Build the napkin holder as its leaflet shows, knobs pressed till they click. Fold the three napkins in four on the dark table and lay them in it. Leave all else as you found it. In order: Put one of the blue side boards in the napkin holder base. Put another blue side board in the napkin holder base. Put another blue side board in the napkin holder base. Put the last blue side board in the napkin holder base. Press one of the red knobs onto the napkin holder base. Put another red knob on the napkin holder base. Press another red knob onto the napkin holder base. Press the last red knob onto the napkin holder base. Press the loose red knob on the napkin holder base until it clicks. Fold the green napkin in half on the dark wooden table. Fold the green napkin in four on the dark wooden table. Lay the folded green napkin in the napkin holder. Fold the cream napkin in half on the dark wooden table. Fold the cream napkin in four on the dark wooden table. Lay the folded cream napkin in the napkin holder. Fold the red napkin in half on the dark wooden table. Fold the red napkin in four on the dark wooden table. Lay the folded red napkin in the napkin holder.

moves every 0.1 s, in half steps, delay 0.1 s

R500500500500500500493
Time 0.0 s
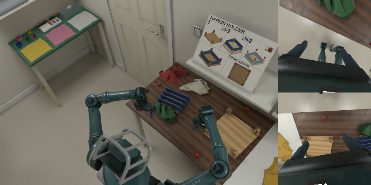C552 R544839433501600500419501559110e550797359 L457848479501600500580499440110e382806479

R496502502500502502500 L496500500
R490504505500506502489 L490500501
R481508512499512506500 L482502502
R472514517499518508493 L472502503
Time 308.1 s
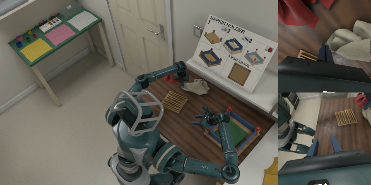C552 R532850461436565541554500584041e565823363 L527891565503600499595497470002e454840540

L500492500
hold
hold
hold
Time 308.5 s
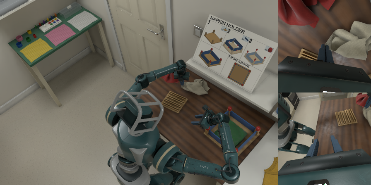C552 R532850461436565541554500584041e565823363 L527888565503600499595497470002e454839540

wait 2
L498496500
L496488500
L494478503
L490472505
L487462507498498500500
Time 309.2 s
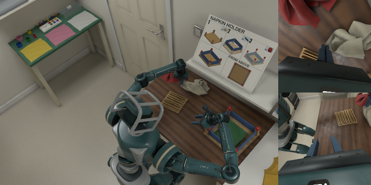C552 R532850461436565541554500584041e565823363 L526885566503600499595497470002e454838541

L485454508
L485446508
L482440506500496502500
L480438504500494502500
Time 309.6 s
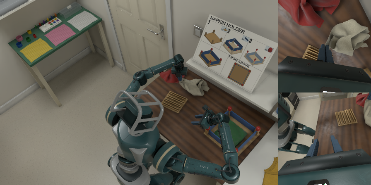C552 R532850461436565541554500584041e565823363 L523876567503600498595496470002e451833542

L478436504500490502500
L478436502500488502500
L478436500500486502500
L478436498500482502500
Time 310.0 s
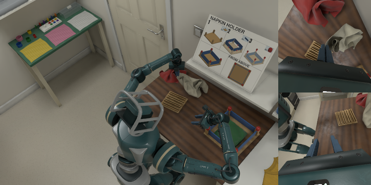C552 R532850461436565541554500584041e565823363 L518862568502600499597498477002e449827543

L478434496500480502500e482458500
L479436494502480500500e474448501
L479436492502478496500e472446503
L481436490499478492500e466454501
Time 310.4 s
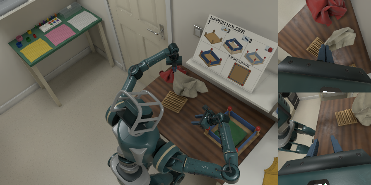C552 R532850461436565541554500584041e565823363 L513848567502600500600498490002e445818544

L481436490501478490500e464458502
L482436486503476488500e460460502
L484434483502476484500e458468502
L484436481502476482500
